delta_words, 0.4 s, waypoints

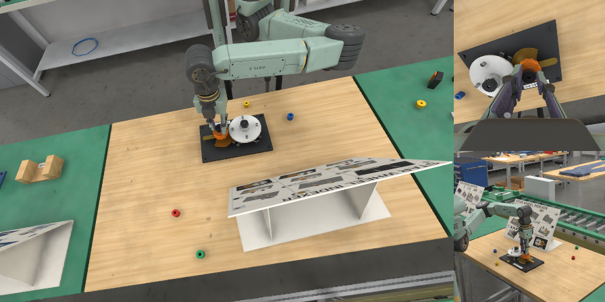R -112 581 425, 0 100 0, -99 0 16, 25. Base. Camera 674, -12 86 49, 99 14 0

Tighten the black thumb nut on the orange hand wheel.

R right 1 down 1 cw 51 close 4 B500500500
